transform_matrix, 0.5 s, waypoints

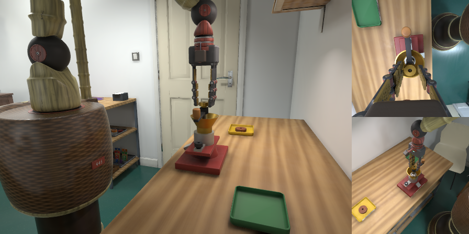R 524 194 225, 0 0 -100, -100 -2 0, 40. Base. Camera 755 -520 346, -42 88 -23, 91 42 -3
matrix: 0.023 -1.000 0.002 0.524 -1.000 -0.023 -0.004 0.194 0.004 -0.002 -1.000 0.225; gripper: 0.040
base: 0.000 0.000 0.000

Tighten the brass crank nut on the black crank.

matrix: 0.952 -0.307 0.003 0.524 -0.307 -0.952 0.000 0.194 0.003 -0.001 -1.000 0.225
